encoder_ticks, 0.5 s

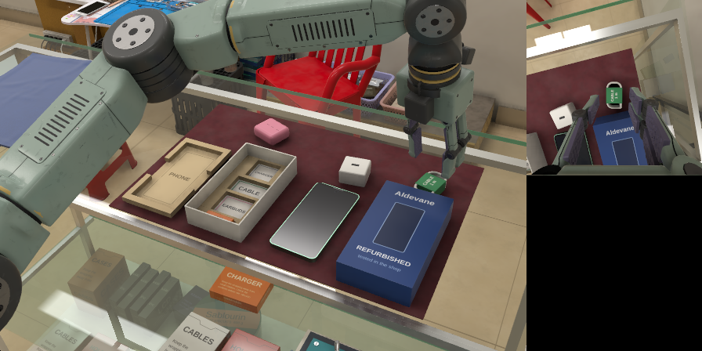R joints 4 112 88 69 80 93 -59, 730 -402 985, 20 -5 -98, -25 -97 0, 48. Torso joints 600. Camera 29 -542 1498, 67 41 -62, 48 -87 -6
2089,3325,3054,2836,2959,3106,1372,48,600

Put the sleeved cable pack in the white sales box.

2077,3299,3070,2874,2975,3074,1351,48,600
